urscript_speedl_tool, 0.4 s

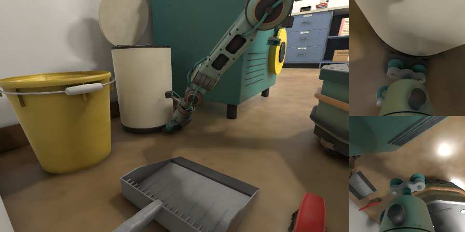R 393 -24 774, -11 99 2, 81 8 58, 40. L -21 294 725, -47 80 36, 62 1 78, 40. Camera 309, -1 32 95, 100 4 0

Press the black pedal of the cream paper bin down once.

speedl(in_tool([0.000, 0.000, 0.000, 0.00, 0.00, 0.00]), a=5) # right
rq_move(0) # right
speedl(in_tool([0.013, 0.001, -0.018, 0.00, 0.00, 0.00]), a=5) # left
rq_move(0) # left
